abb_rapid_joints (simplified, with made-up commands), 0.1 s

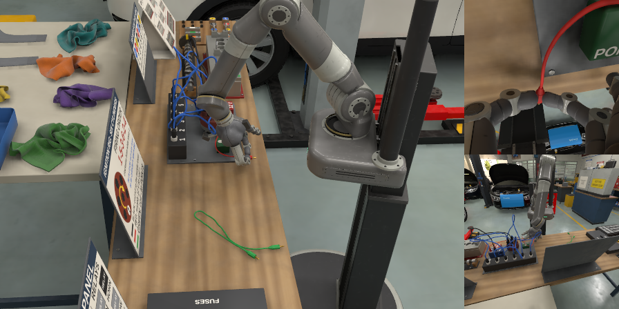R joints -24 34 -22 126 -12 57 71, 361 -23 29, -43 -18 -88, 9 -98 16, 5, tips 0 -17 158, 30 103 172, 0 11 161, -30 109 170. Torso joints 812. Base. Camera 198 1501 1171, 11 -79 -60, -99 -17 3
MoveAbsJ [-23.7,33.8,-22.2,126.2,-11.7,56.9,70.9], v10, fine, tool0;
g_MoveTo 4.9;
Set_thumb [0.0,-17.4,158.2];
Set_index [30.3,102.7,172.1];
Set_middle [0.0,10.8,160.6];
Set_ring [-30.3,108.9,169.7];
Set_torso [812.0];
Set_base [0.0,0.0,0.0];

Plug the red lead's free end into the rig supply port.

MoveAbsJ [-23.4,31.8,-22.6,128.7,-11.6,54.4,70.6], v100, fine, tool0;
g_MoveTo 0.0;
Set_thumb [0.0,-10.1,154.0];
Set_index [30.3,96.3,175.3];
Set_middle [0.0,-1.6,154.0];
Set_ring [-30.3,107.6,170.3];
Set_base [-0.1,0.0,0.0];
